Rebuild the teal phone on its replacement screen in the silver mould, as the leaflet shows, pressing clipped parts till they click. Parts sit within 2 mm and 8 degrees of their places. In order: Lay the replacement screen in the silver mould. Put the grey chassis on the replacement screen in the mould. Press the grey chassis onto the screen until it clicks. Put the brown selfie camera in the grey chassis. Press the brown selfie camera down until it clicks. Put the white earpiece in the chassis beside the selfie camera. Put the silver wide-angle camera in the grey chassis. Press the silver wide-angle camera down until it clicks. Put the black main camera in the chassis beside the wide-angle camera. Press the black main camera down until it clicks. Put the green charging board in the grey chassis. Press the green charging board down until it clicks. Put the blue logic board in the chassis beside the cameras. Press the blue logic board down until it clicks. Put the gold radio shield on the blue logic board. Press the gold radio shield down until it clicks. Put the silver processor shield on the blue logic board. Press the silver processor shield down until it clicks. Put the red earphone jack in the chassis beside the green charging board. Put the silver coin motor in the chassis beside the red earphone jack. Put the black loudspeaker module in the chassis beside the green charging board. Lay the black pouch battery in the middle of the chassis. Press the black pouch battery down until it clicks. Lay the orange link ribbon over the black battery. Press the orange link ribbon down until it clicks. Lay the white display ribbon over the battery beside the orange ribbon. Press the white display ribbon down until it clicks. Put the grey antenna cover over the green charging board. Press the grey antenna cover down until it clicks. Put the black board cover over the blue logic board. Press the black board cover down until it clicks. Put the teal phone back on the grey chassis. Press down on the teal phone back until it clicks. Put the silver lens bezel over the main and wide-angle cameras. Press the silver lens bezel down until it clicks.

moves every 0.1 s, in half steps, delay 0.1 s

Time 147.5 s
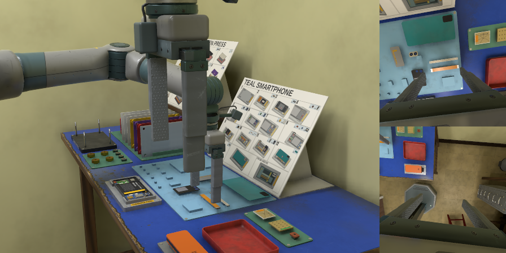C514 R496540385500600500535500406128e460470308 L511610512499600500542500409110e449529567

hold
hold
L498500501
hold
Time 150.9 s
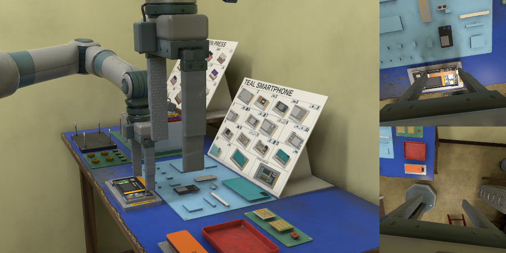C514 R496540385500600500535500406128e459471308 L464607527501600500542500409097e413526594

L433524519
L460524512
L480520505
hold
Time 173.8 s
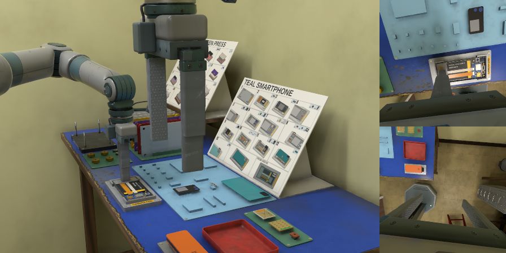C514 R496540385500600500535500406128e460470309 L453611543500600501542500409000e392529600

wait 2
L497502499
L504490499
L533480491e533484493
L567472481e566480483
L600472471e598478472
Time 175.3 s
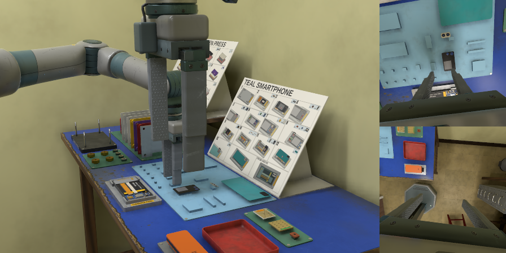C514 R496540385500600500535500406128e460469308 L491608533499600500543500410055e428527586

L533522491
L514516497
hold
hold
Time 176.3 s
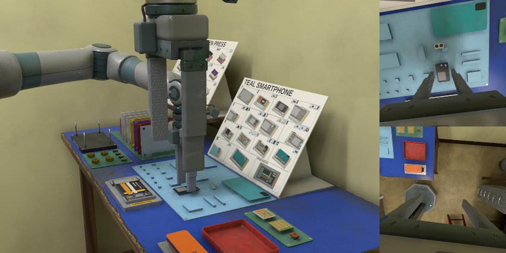C514 R496540385500600500535500406128e460469308 L497612531500600500543500410053e431529583

L497512499500500500497
L498512501
hold
L498504501
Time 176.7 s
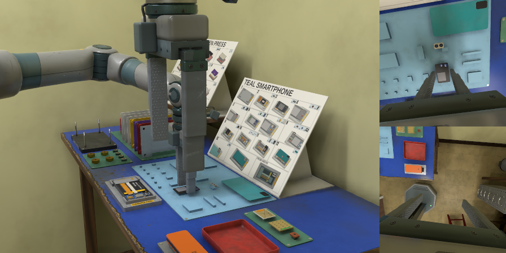C514 R496540385500600500535500406128e460469308 L497614531500600500543500410049e431531583

hold
L498500501500500500497
L498500501500500500496
L498500501500500500497
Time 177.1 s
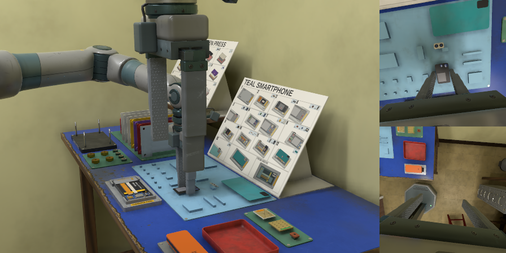C514 R496540385500600500535500406128e460469308 L497614531500600500543500410045e431531583

hold
L497498499500500500497
hold
hold
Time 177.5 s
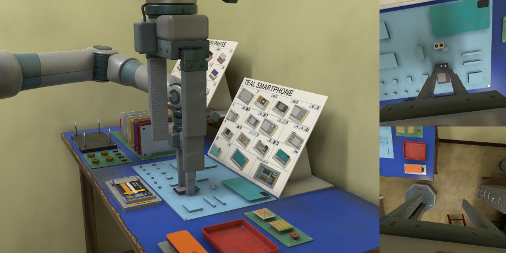C514 R496540385500600500535500406128e460469308 L497614531500600500543500410041e432531583

hold
L496484499
L490472497
L465460485e486474509
L435458472e474472517
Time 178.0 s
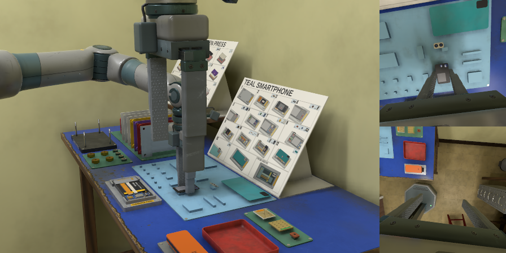C514 R496540385500600500535500406128e460470308 L496612531500600500543500410041e431529584

L403466460e469476519
L386476453500502500500e464486523
L381490450e467492520
L384498452
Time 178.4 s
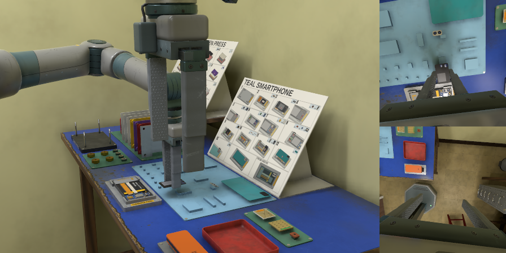C514 R496540385500600500535500406128e460470308 L483607525500600500542500409041e425526587

L396506456
L413508465
L438514475
L461516484
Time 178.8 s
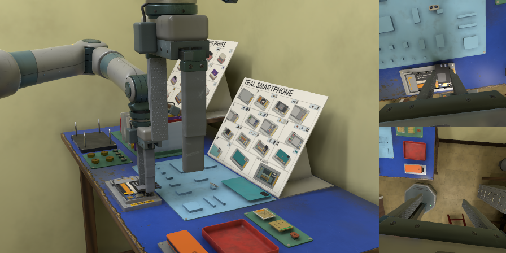C514 R496540385499600500535500406128e460470308 L468608518501600500542500409041e422527589

L480514492
L490508495
hold
hold
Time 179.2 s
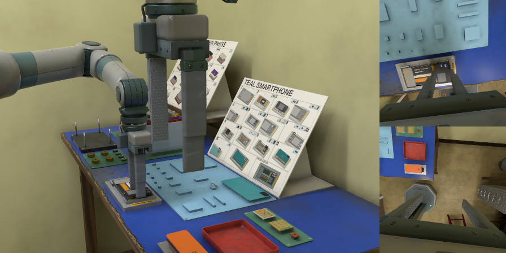C514 R496540385500600500535500406128e460470308 L465610517500600500542500409041e422528589

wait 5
L498500501
L501504502
hold
L501504502
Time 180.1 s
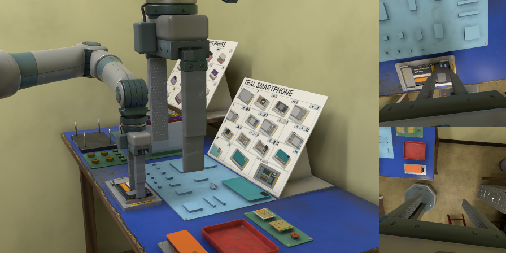C514 R496540385500600500535500406128e460470308 L465611517500600500542500409041e422528589

L498502501
L498500501500500500504
hold
hold
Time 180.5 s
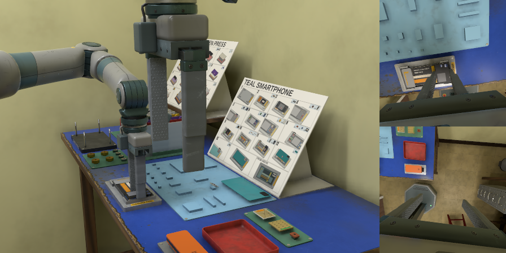C514 R496540385500600500535500406128e460470308 L465611517500600500542500409045e422529589

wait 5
L498496501
L498492501
hold
L497494499500500500470
hold
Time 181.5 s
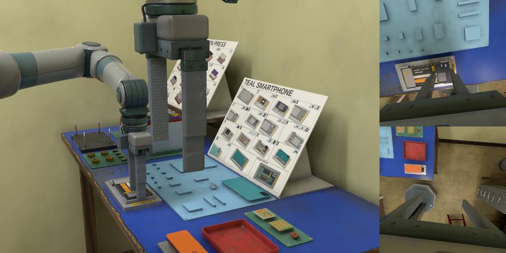C514 R496540385500600500535500406128e460470308 L465610517500600500542500409045e422528589

L497500499
L498502501
L498506501
L498508501
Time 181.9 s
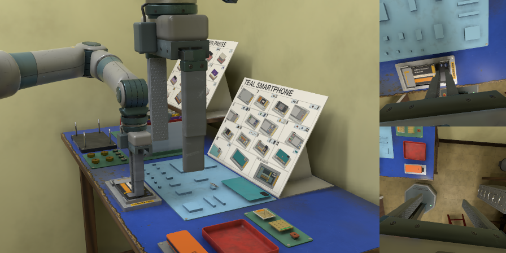C514 R496540385500600500535500406128e460470308 L465611517500600500542500409015e422528589

L498512501
L498516501
L498520501
hold
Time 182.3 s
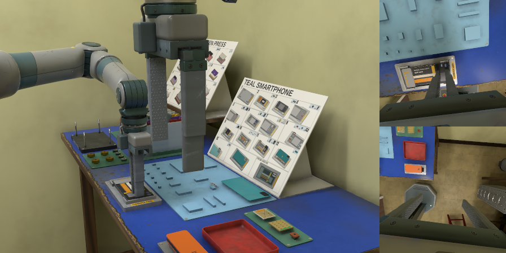C514 R496540385500600500535500406128e460470308 L465611517500600500542500409015e422529589

L498518501500500500500
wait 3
L498504501500502500500
L503490501500506500500
L527474505500522500500
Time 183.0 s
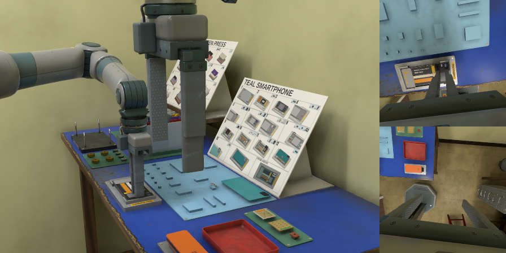C514 R496540385500600500535500406128e460470309 L465611517500600500542500409015e423529589

L557460512499542498500
L591458517499560498500e533470478
L614468522499572498540e541476473
L627484524500578500540e555486464
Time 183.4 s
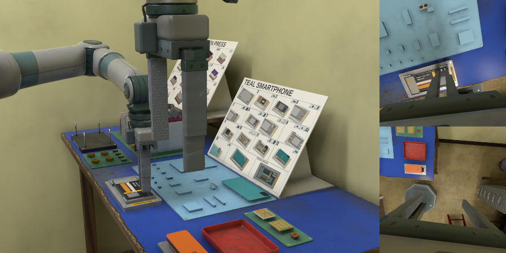C514 R496540385500600500535500406128e460470308 L474606519500600500522500402016e426525587

L633492528500580500540
L636496527499580498529
L635498529499580498500
L637500528501580497500
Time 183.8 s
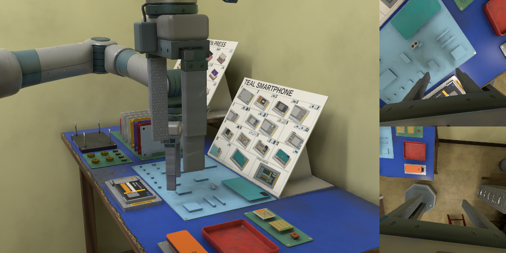C514 R496540385500600500535500406128e460470308 L494605523499600499480499402085e435525580

L637500528501580497500
L636500527501580497500e571512435
L634500527501580497500e572508428
L628504527501576497500
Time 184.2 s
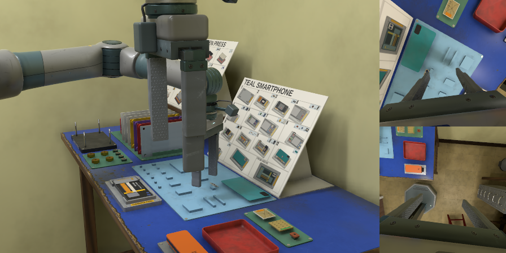C514 R496540385500600500535500406128e460470308 L515605527499600499442499419085e446527571

L619510526501572497500
L600520520501562496500
L578530517501552496500
L548532511501538496500
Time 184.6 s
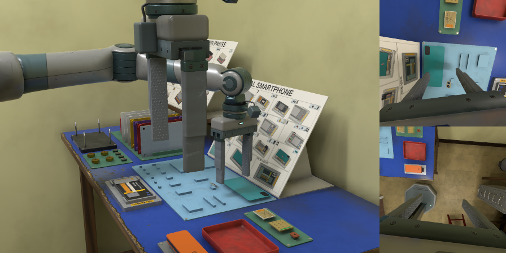C514 R496540385500600500535500406128e459470308 L533607530499600499416498445085e455530560

L526530508501526497500
hold
hold
hold
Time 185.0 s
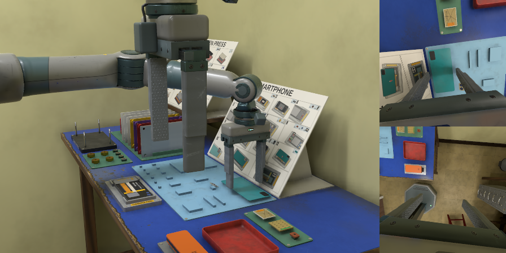C514 R496540385500600500535500406128e459470308 L538612531499600499409499458085e457533557

L498500501
L498500501
hold
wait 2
L498504501500500500497
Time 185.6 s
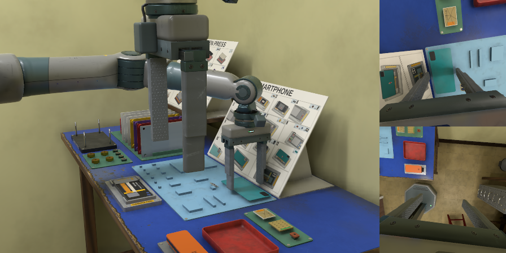C514 R496540385500600500535500406128e459470308 L538612531500600500409500458085e457533557

L498508501500500500496
L498512501500500500497
L499510503
L496508501
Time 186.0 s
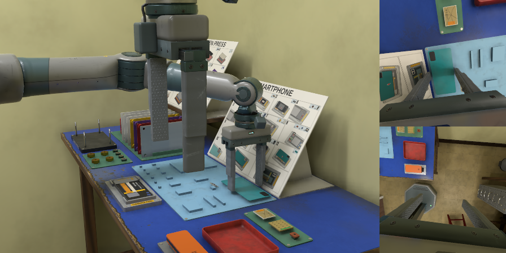C514 R496540385500600500535500406128e459470308 L538614531500600500409500458079e458534557

L496504501
L496502501
hold
L498500501499500498497
L498498501499500498496
